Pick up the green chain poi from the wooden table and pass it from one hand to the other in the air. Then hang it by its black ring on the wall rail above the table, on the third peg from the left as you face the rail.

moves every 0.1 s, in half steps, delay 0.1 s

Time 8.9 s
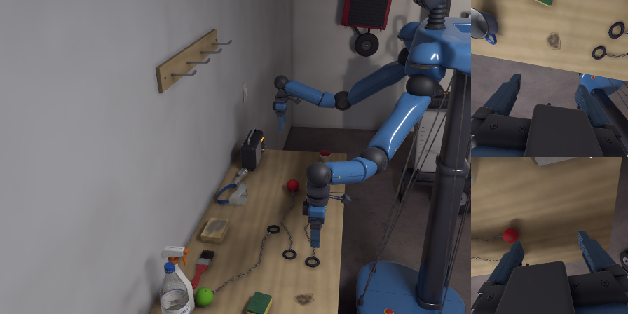C526 R551725789500600500524500597094e625689770 L556723543500600500525500597094e613683595

hold
L495504507
L486510518500498500500
L472522536498496502500
L456534556496494502500
L450542571496492502500
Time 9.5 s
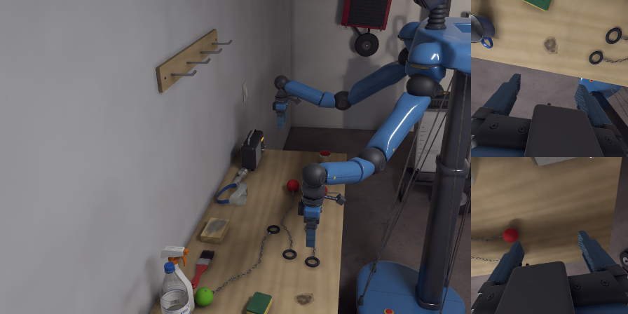C526 R551725789500600500524500597094e625688770 L550728551499600499522501598094e612686600

L449546577497490504500
L449548581497490504500
R502498500 L454548582499492504500
L458546584499492504500
L462544585499492506500
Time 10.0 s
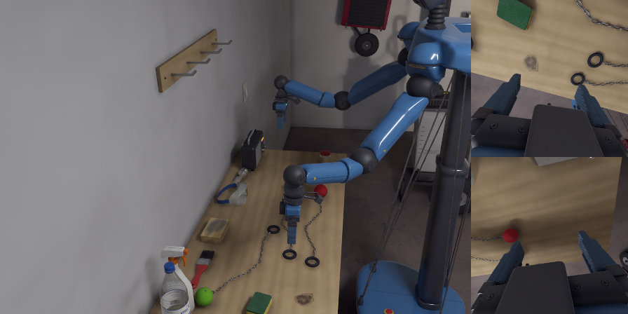C526 R551725789500600500524500597094e625688770 L537740571496600496514504599094e609691611

L465546589499492506500
L469546590499492506500
L473544592501492506500
L477544593501492506500
L481544593501492506500
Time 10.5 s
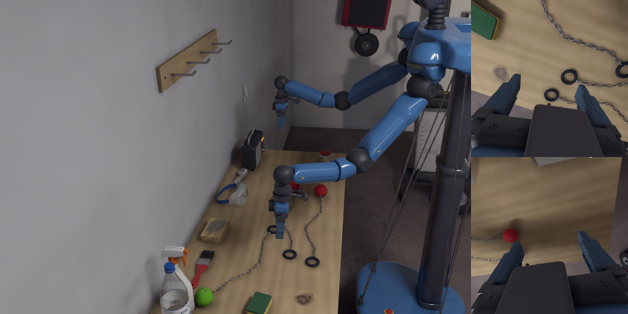C526 R551725789500600500524500597094e625689770 L528754598491599494505506600094e609699627

L485544594501492506500
L488544596501492506500
L494544595503492506500
L498544597503492508500
L502544597503492508500
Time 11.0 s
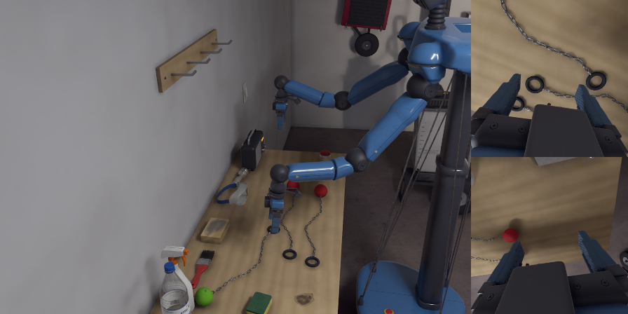C526 R551725789500600500524500597094e625689770 L525765622487599495497505600094e612704637

L508542596503492506500
L512540595505492505500
L515540591505492507500
L516534579505492505500
L513526559502494504500
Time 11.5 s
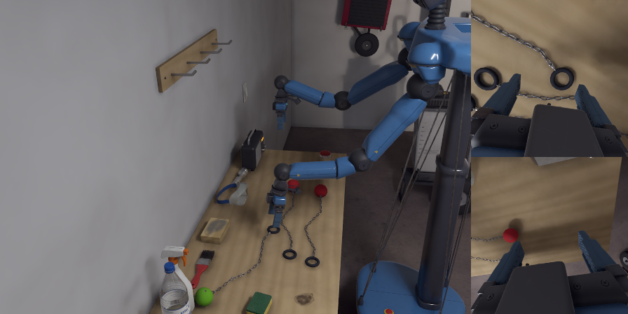C526 R551725789500600500524500597094e625689770 L528778650481598496488501599094e619710649

L511518539502498502500
L506508519502500502500
L503502506
hold
hold
L500500498500500500486
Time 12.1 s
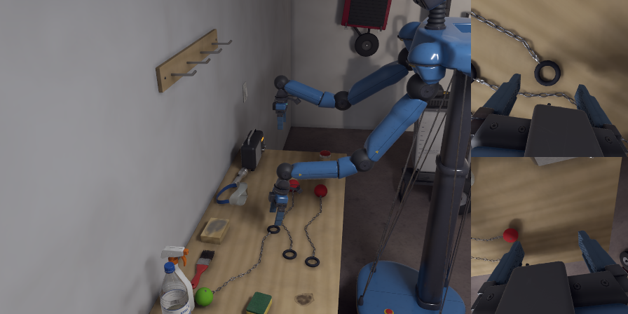C526 R551725789500600500524500597094e625689770 L530780655479598497487500599094e621711651

L498510496
L495524495
L491538495500502500500
L489548495
L490546497500502500500
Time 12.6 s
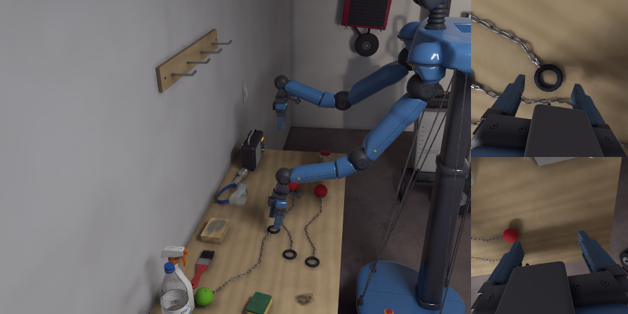C526 R551725789500600500524500597094e625689770 L528789654480598497488500599080e616708651

L492536499
L496522499
L498512498
L498504500
hold
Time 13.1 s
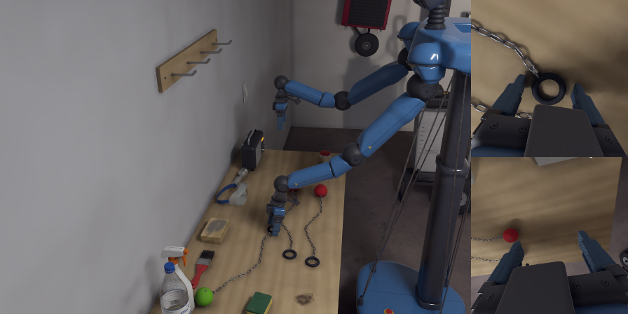C526 R551725789500600500524500597094e625689770 L526795654480598497489500599080e612704651

L502500500
hold
R500500500500500500490 L500500500500500500460
L500500500500500500460
L500498500500500500460
hold
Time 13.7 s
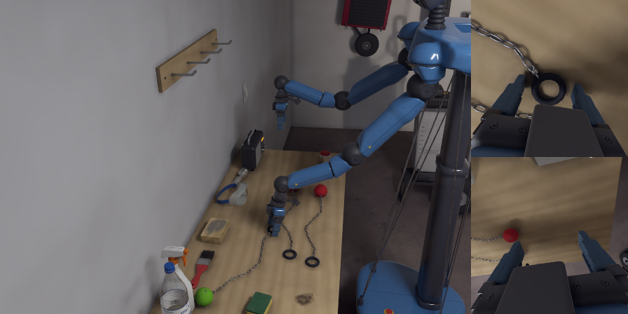C526 R551725789500600500524500597093e625688770 L526795654480598497489500599080e611704651

hold
L502500500500500500460
L502500500500500500490
L502500500500500500490
L500498500500500500490
R500498496500498500500 L500490498
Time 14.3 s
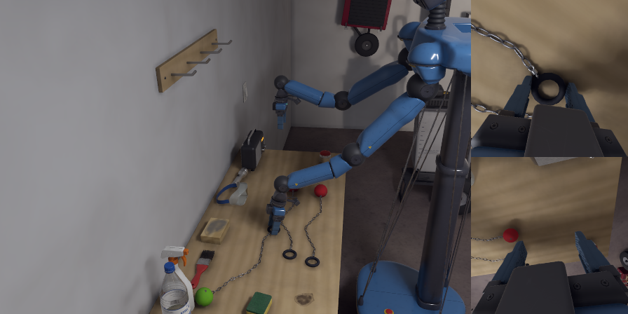C526 R551725789500600500524500597084e625688770 L527795654479598497489500599059e611704651

R495496491498496502500 L495476493500502502500
R490494483497492504500 L489456479500502504500
R487492473495488505500 L484440466501502506500
R481488464493484505500 L476430453503500508500
R476486455491482507500 L471428443505496509500
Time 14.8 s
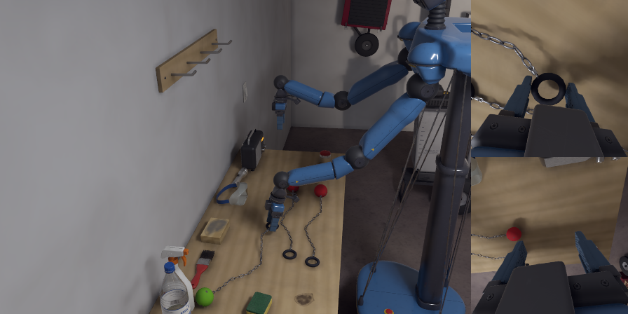C526 R548724784497600497517504598084e624687769 L524784648476597498490499600059e616708647

R473482447489478509500 L468426439507494511500
R471480443489476509500 L469426441509494511500
R473480443489476511500 L471426443508496513500
R475480441487476512500 L471426445508498513500
R477478440487476510500 L473428445508498513500
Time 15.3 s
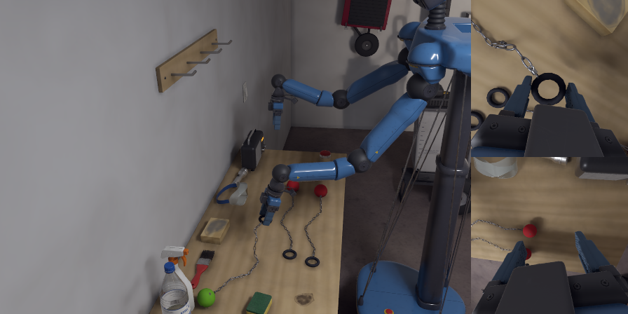C526 R541720771491599487497513599084e622685765 L516766634467594504486491599059e615707641

R479476440487476510500 L471426445508498515500
R478476438487476512500 L471428447508496515500
R480474436489476511500 L471426445508496515500
R482472436489478511500 L471426445510496513500
R484472435487478512500 L471426445510496515500
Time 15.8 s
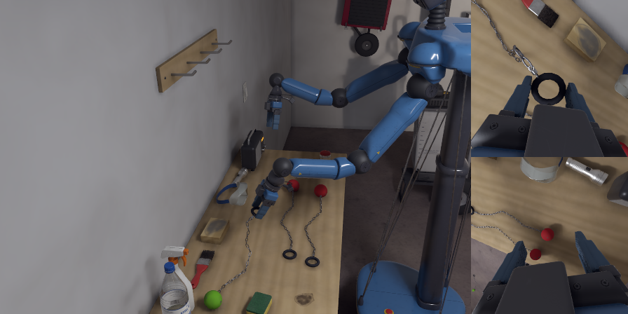C526 R534713752486595472470523593084e618681760 L507744617453588510486481597059e611702631

R486472435487476512500 L471428445508494515500
R488470435488476514500 L469428447508494515500
R488468437488478514500 L469424447510496515500
R490468435487478512500 L469424447510496515500
R492468434487476512500 L469426447510494515500
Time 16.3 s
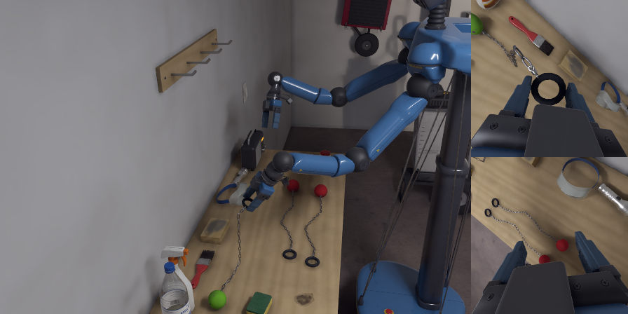C526 R531706736483590459450528582084e617678756 L500725604442580515485471594059e607695623

R494466434485478512500 L469426445512494515500
R496464434486478514500 L469424443512496515500
R498464434488478514500 L469422445512498515500
R500462434486478514500 L471422447512498513500
R502460435486478514500 L474422449512498513500
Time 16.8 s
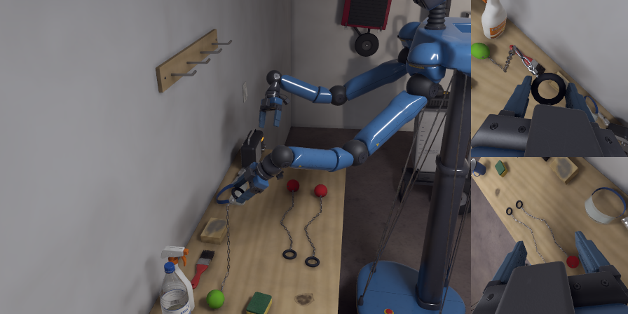C526 R529695716483581443429530563084e614674750 L490703587430568522486457589059e600678609

R504460435486478514500 L477420457512500513500
R506460435485480512500 L481420462513502510500
R506458435485480512500 L488420471513502510500
R508456435486480514500 L493418479513502510500
R512456436484480514500 L499422490515502508500
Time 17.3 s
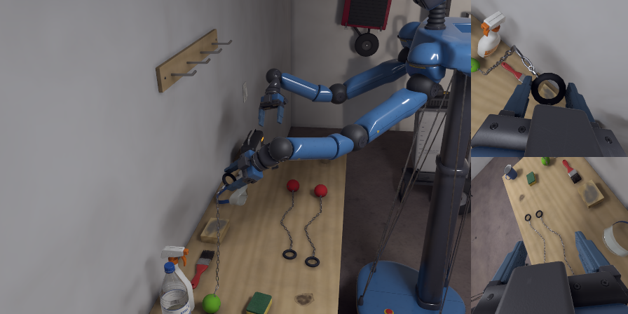C526 R530684697487570430414527543084e613670744 L485681577424557530492445583059e596658600

R515454438484480514500 L508420497515504506500
R515454438484480514500 L515424506515506506500
R517452438484480514500 L521426509515506508500
R519452439484480514500 L530430512515506506500
R519450439484482514500 L536432516517508506500
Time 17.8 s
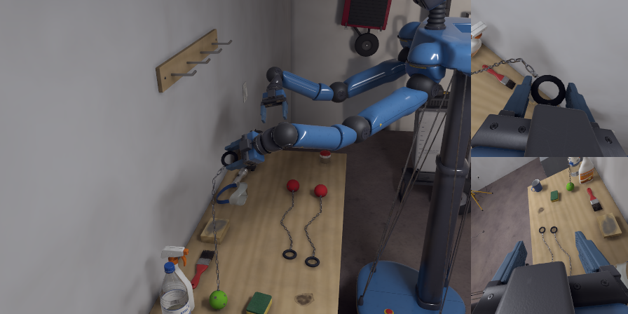C526 R534672680493557418405520522084e612666739 L488661577422547541499434575059e598654597

R523448439484482514500 L541436521517510506500
R523448441482482514500 L547438524517510504500
R525446443482482514500 L556440529517510504500
R528446446482482514500 L560444533517512504500
R530446446479484513500 L567448536517512504500
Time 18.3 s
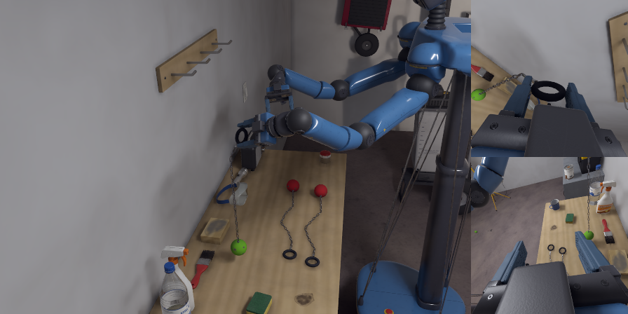C526 R539659665500544410401510504084e612662733 L499645583424538553506424564059e601659595

R530444446479484513500 L573450539517512504500
R532442448482484514500 L578454543518514502500
R534442448480484515500 L582456546518514502500
R534442451479484513500 L587458550518514502500
R535440453479484511500 L589462552518514502500
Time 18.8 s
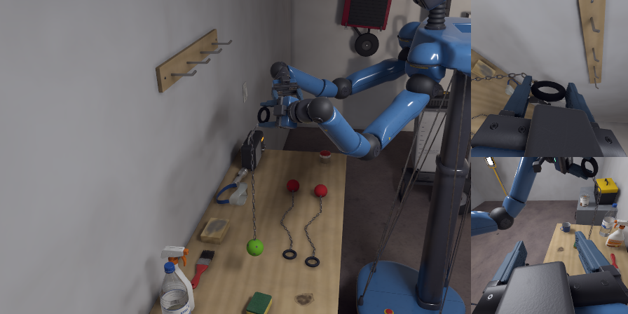C526 R548642648512526404401495487084e612657726 L521631595430526567515414549059e607672593

R535442457479486511500 L589466550518514502500
R535446459479488511500 L584470548520514502500
R532450466481490510500 L578472545520514500500
R529454470483490508500 L573474539518512500500
R527460473485492508500 L566478532518512500500
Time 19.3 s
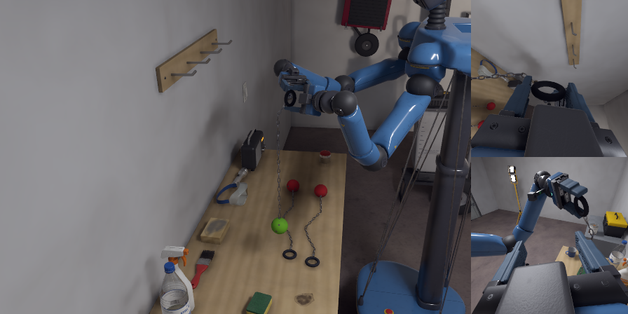C526 R557628637522509403404481477084e613653720 L544623608439513578520407531059e614681593

R525466473489494505500 L558482529518512500500
R520474469490494503500 L552486526516512502500
R518480470492496503500 L547490520514512502500
R516486470494498503500 L540494515512512501500
R514492468 L534496514510510501500
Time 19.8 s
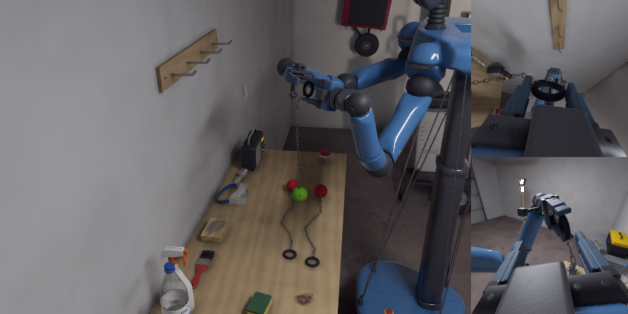C526 R563620630527501404407475474084e615650716 L558619614447502585523404517059e618686594

R512496466 L528496511508508501500
R510498467 L521498507508508501500
R510498467 L515498506506506501500
R510500469 L509498505
R509500473 L504498503502502502500
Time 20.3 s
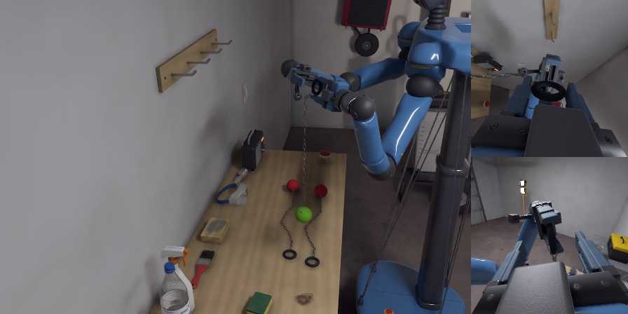C526 R566619619527500404407474474084e617647710 L565619617454495588524403508059e621690595

R508500479
R505498487
R503500494
hold
hold
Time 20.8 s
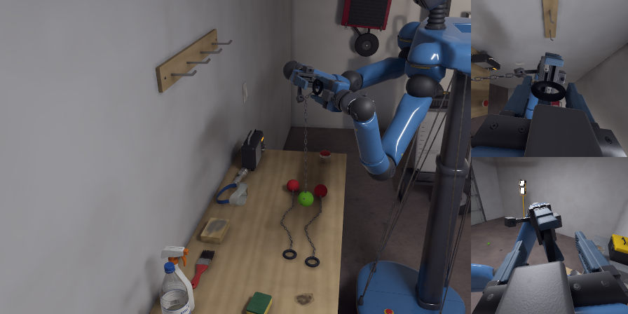C526 R567619615527500404407474474084e618645708 L565619617454495589525403507059e621690595

hold
hold
hold
R502498500 L502498500
hold
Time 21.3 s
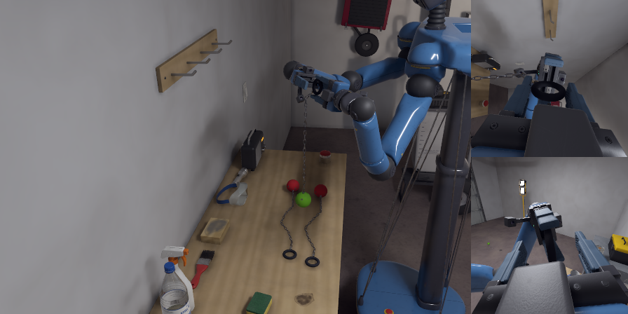C526 R567619615527500404407474474084e618645708 L565619617454495589525403507059e621690595

hold
L502498500
hold
R500498500500498500460
R498498498500498500460
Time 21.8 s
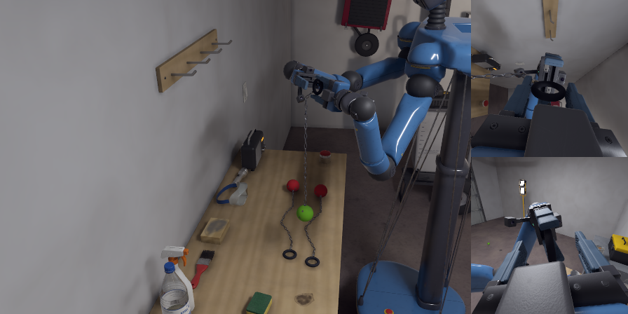C526 R567619615527500404407474474084e618644708 L565619617454495589525403507059e621690595

R498498498498500500460
R498498496
R498498496500500500460
R500498500500500502460
R500500502500500500460
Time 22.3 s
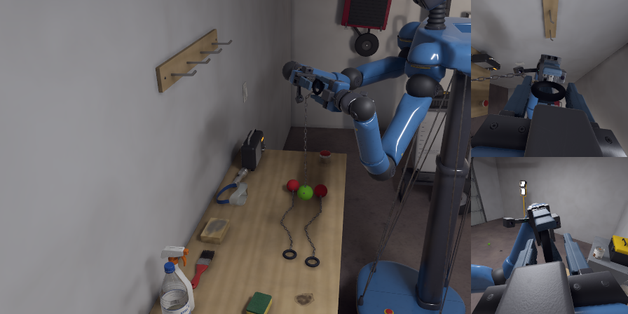C526 R566619614528500404407474473044e617641708 L565619617454495589525403507059e621690595

R500498500500500500460
R500498500500500500460
R502498500500500500471
hold
L504498502502500498500
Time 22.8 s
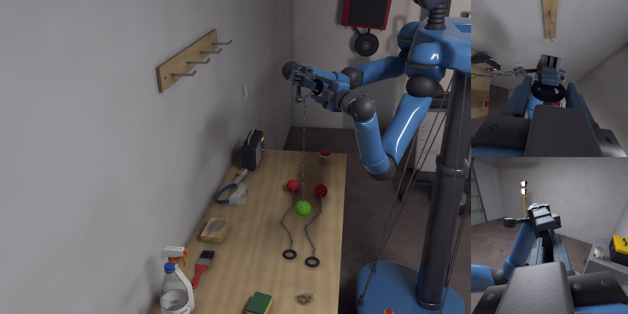C526 R566619614528500404407475473016e617641708 L565619617454494589526404507059e621690595

hold
hold
hold
hold
hold
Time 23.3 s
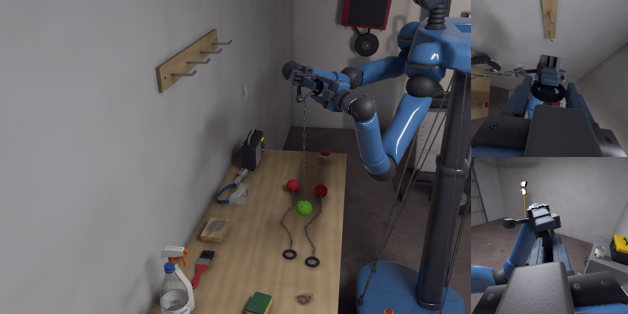C526 R567619614528500404407475473015e617641708 L565619617453494588526404507059e621690595

hold
hold
hold
hold
hold
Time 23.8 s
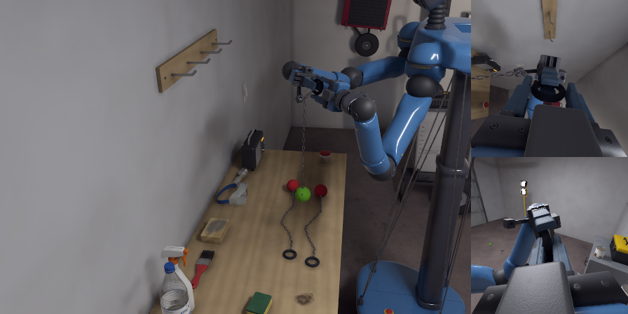C526 R567619614528500404407475473015e617641708 L565619617453494588526404507059e621690595

hold
hold
hold
hold
hold
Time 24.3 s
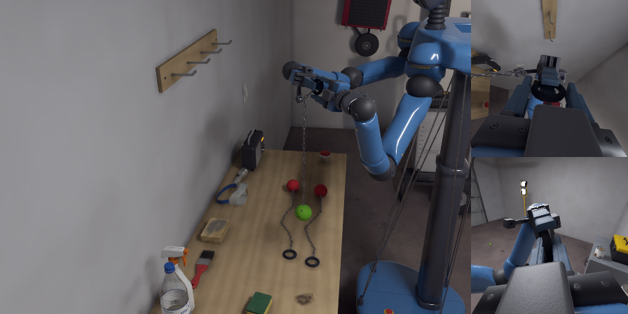C526 R567619614528500404407476473015e617641708 L565619617453494588526404507059e621690595

R500500502500502504540
R500500502500502504540
R498500500498500502540
R498500500498500502540
R500498500500500502540
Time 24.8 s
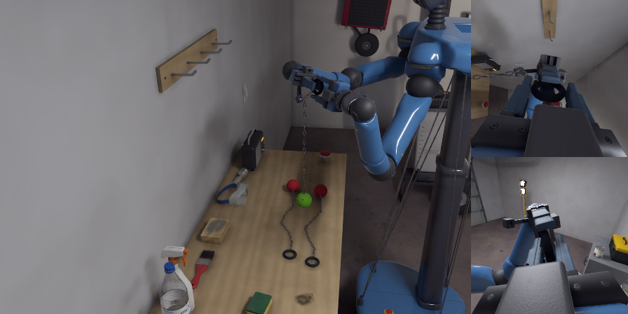C526 R566619614528500404407475473036e617641708 L565619617454494589525403507059e621690595

R502500500500500502540
R502498502500500502530
L500498502
hold
hold
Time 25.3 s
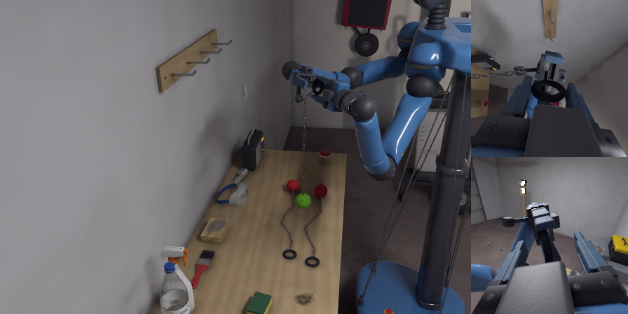C526 R566619614528500404407474473086e617641708 L565619617454494589525403507059e621690595

R500500502500502498500
R497500508500504496500 L498498500
R494498517498510496500 L495496505502498500500
R489498526497520494500 L492496513502496500500
R484500536497526492500 L489496524504494498500
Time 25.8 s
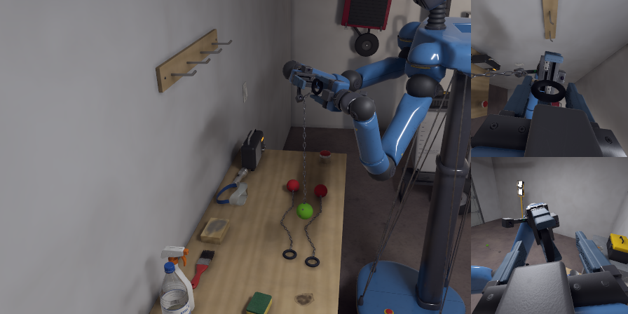C526 R565619616524499403406476477086e617647709 L564618617453494588525403507059e620690595

R483496544495530493500 L484496530503494496500
R480496551495534493500 L478496537503494496500
R479496555495534493500 L475494541503494496500
R477494557495534495500 L472494548503494496500
R473494558497534494500 L468496552505496493500
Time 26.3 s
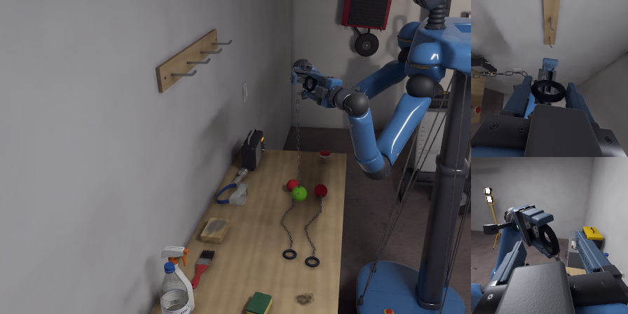C526 R559618630491495401402483510086e622672716 L558617627448494585520402505059e616692602

R471494558497534494500 L466496554505496493500
R471494556497534494500 L464494555503494496500
R468496554499534492500 L466494554503494496500
R468494550499534494500 L466494554503494496500
R469494546499534494500 L468494552503494496500
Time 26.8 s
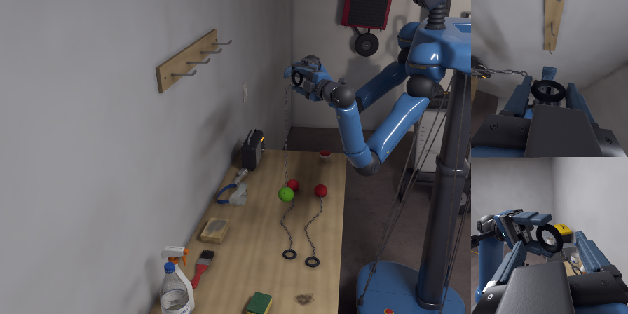C526 R551617645459495409410490541086e624680720 L548617642444494582514401503059e610693612

R469494542499534494500 L470494550505494495500
R470494536499536494500 L473494546505494495500
R471496530502536496500 L476496537503494496500
R475496523501534496500 L480496531503496496500
R478496517502532496500 L485496524503496496500
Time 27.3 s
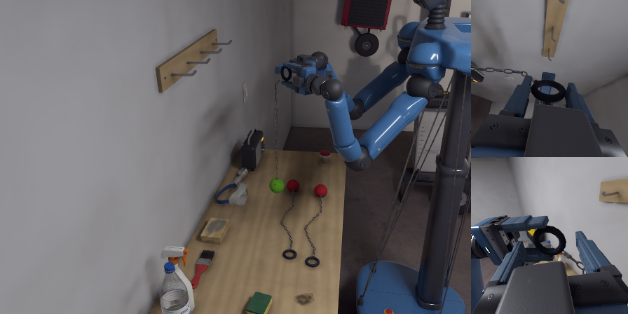C526 R543616655434497425425494566086e626681719 L541616654439494579510400500059e606692619

R481498510501526496500 L490498517503496496500
R484498504502518498500 L493498511
R490498501502512500500 L497498508502498498500
R496498500500506500500
hold
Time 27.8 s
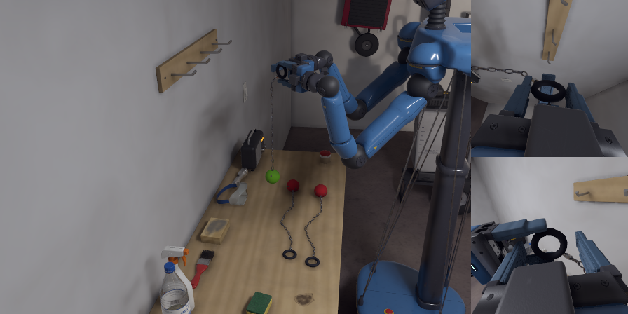C526 R538616658419500441442494581086e627680715 L538615658437495577506400498059e604692623

hold
hold
hold
hold
hold
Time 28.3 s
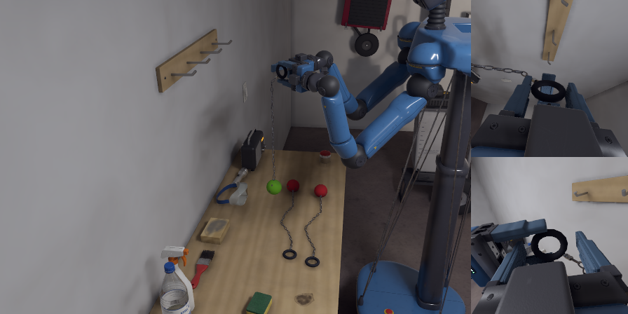C526 R538615658419500441442495581086e627680715 L538615658437495577506400498059e604692623

hold
R502498502500500500460
R502498502500500500460
R502498500500500500460
hold
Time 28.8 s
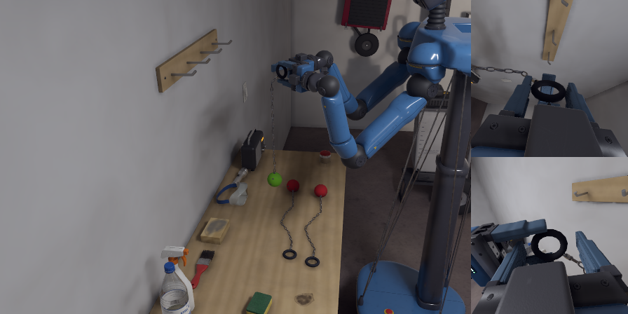C526 R538615658419500441442495581086e627680715 L538615658437495577506400498059e604692623

R500500500500500500460
R500500500500500500460
R500500502500500500490
R500500502500500500490
R500500502500500500490
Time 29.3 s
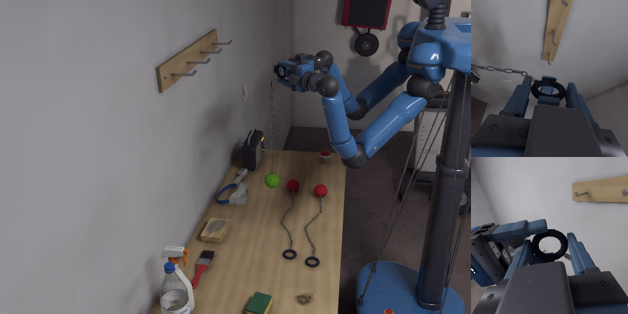C526 R538615658419500441441495581059e627680715 L538615658437495577506400498059e604692623

hold
hold
hold
hold
hold
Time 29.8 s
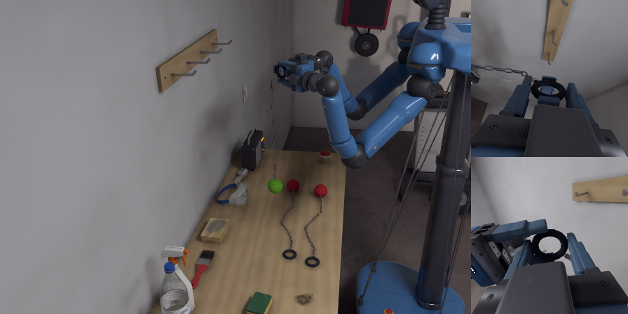C526 R538615658419500441441495581059e627680715 L538615659437495577506400498059e604692623

hold
L502498498500500500522
hold
hold
hold
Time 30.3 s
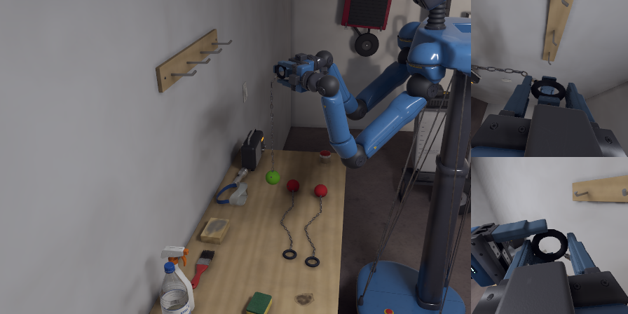C526 R538615658419500441441495581059e627680715 L538615659437495577506400499059e604692623

hold
hold
L502500500
R499494506498502500500 L507500495
R494492515494504499500 L514500484
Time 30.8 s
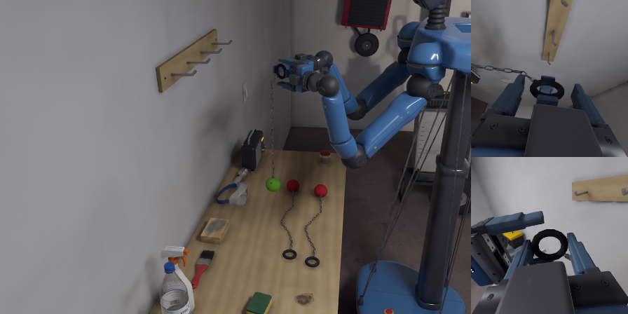C526 R537616658419500441442495581059e627680715 L538615658437495577506400498081e604692623

R485492526488508497500 L520500465500496500500
R478490537483512496500 L522500449500492500500
R472488550483512496500 L513500438500486502500
R469488558483512496500 L500500436500482502500
R464488569481514496500 L487498447500484500500
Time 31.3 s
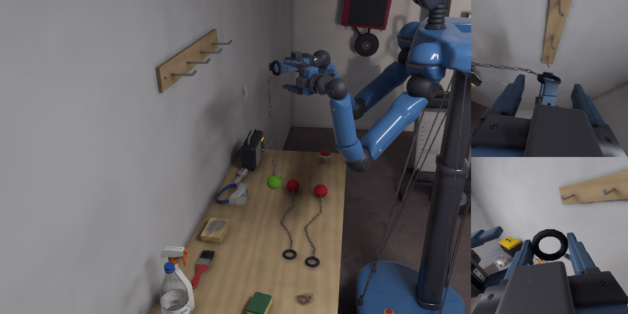C526 R532613668414496449449508586059e625680719 L542616645430495572506400499081e608693615

R463490577479514496500 L479496462500490500500
R462492581481512494500 L481498478500494500500
R462492583481512494500 L489500489
R466490581481514496500 L496498497
R469492578481514496500 L502498498
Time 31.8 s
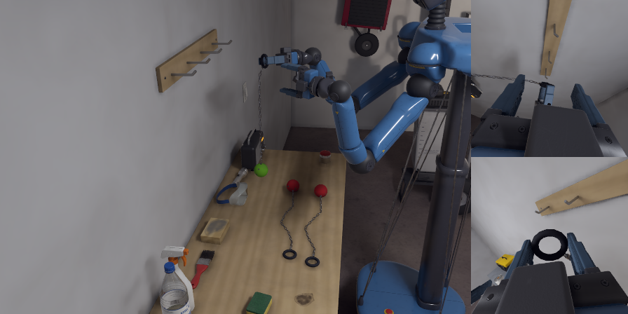C526 R522611687409493460459525588059e621679726 L538615638426495567506400499081e609692613

R471492576481512494500
R471492576481512494500
R471494574481514494500
R472494570481514496500
R476494563481514496500
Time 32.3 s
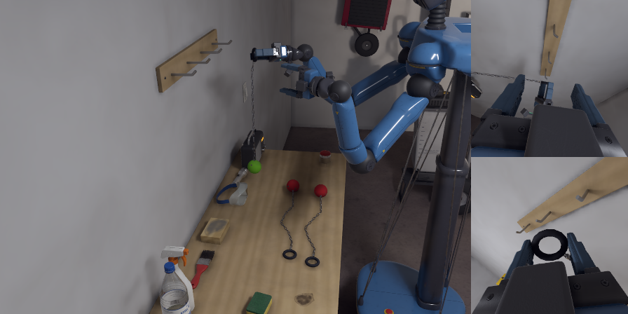C526 R513610708404491473472543586059e618677735 L538615637426495567506400499081e609692613

R477494557481514494500
R482494547483512494500
R487496540485512496500
R491496527488508497500
R496498515492506499500
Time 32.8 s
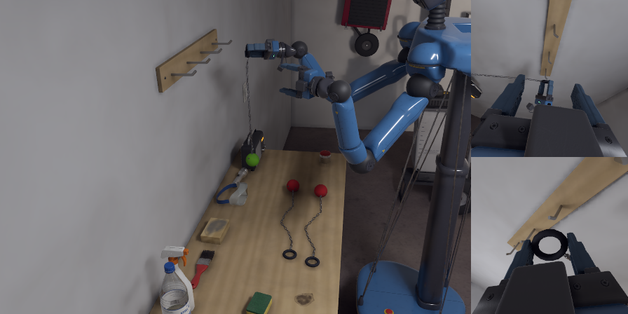C526 R507609724401493487486559580059e615674739 L538615637426495567506400499081e609692613

R499498506
hold
R502498500
hold
hold
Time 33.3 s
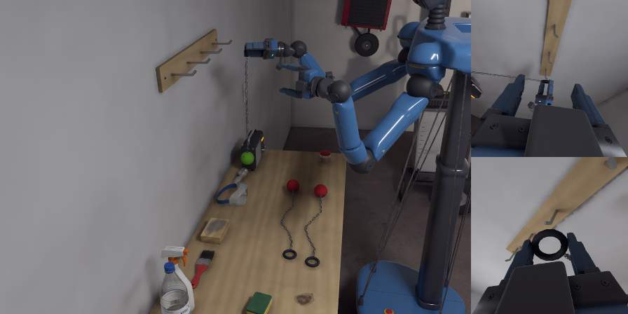C526 R506608725401493489487561578059e615674739 L538615637426495567506400499081e609692613

hold
hold
R500498500
R492498499
R482498498
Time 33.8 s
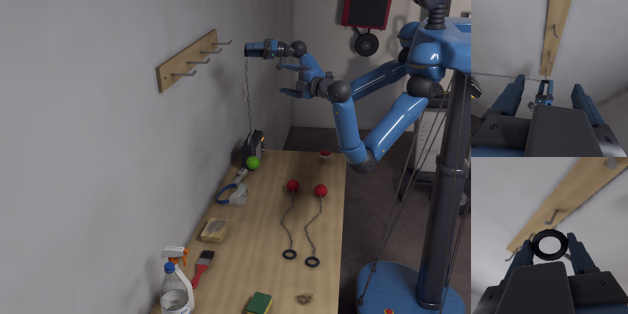C526 R506608725401493489487561578059e615674739 L538615637426495567506400499081e609692613

R473494493498498500500
R466492486
R459490481500500500500
R457488477
R455488475
